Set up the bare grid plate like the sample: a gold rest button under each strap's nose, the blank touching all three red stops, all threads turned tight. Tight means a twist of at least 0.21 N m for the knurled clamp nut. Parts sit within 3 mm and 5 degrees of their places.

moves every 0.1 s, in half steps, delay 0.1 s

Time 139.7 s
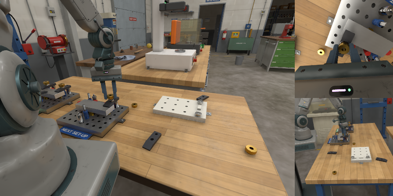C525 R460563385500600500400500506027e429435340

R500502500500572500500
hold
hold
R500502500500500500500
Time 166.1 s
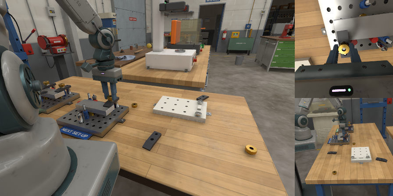C525 R460564385499600500415500552027e422439343

hold
hold
hold
R500500500500500500511
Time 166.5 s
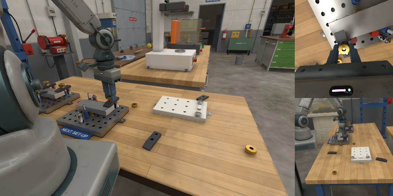C525 R460564385500600500420500559027e420439343

hold
hold
hold
R500490500e488502496
R500472500e475498486
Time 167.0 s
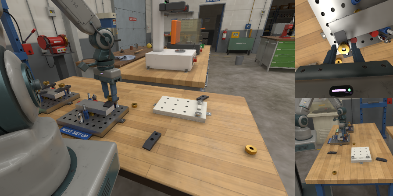C525 R460564385500600500420500560038e419440343

R514454503e468500484
R541440512500502500500e470510499
R575448523498504501503e491522527
R605468535498504501500e527530556
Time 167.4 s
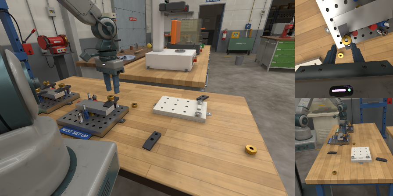C525 R467553388500600500420500560040e414441342

R626488540500506500503
R636498543500508500500
R635504541500508500503
R633508540500506500500
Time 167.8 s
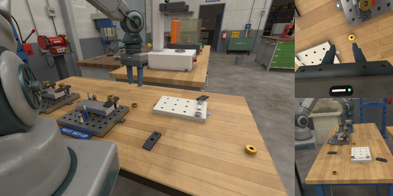C525 R493552396499600500423500564046e428449357

R633512540501506497500
R631512541501508497500
R631516542502508499500
R631520542502508499500
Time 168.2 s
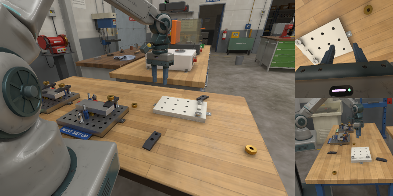C525 R519555404500600500426500568046e447460369

R631524542502508499500
R629526541500508500500
R629532541500506500500
R628538539501506497500
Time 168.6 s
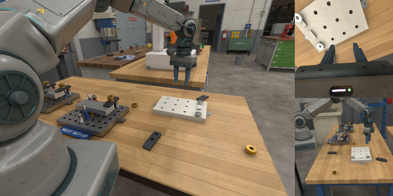C525 R545560413499600499430500571046e470476375

R619548538501506497500
R606556537502508499500
R587562531502506499500
R559562521502504499500
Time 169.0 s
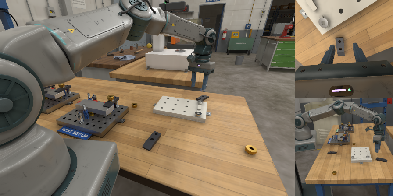C525 R566571420499600499433500574046e495497371

R530552512
R512530508
hold
R499498503502502499500
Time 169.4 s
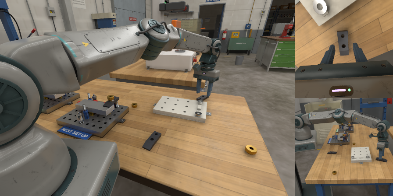C525 R571578421499600499434500575046e502506368

hold
hold
R502512499
R506524500
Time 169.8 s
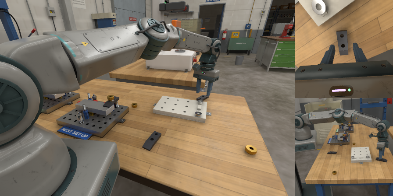C525 R570578421500600500434500575046e501506369

R504534500
R503530501
R500520500
hold
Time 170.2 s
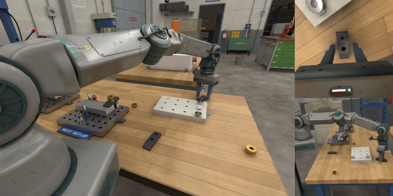C525 R571584421500600500434500575046e503510368

hold
R500498500500500500460
R500500500500500500460
R499500498500500500460
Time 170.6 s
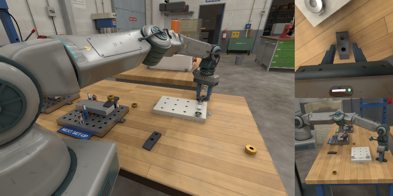C525 R571584421500600500434500575027e503510368

R499500498500500500490
R500500500500500500490
R500500500500500500490
hold
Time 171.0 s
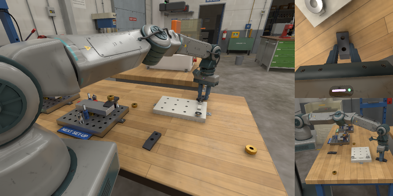C525 R571584421499600500434500575027e503510368

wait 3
R498486501
R493468498500498500500
R469444497499488498500e445436529
R441432490499472498500e413408541
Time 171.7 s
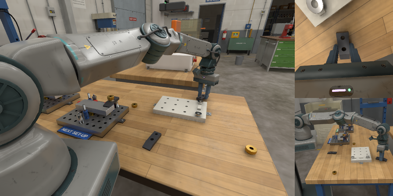C525 R570580421499600500434500575027e499504370

R408430488500448500500
R390440480500426500500
R376452478498410501500
R372460478498402501500
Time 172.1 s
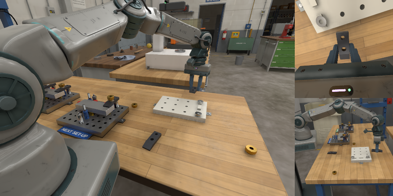C525 R552568418500600501410500544027e476481375

R370466478498400501500
R372472478498398501500
R370474478498398501500
R368478479498398501500e424422456
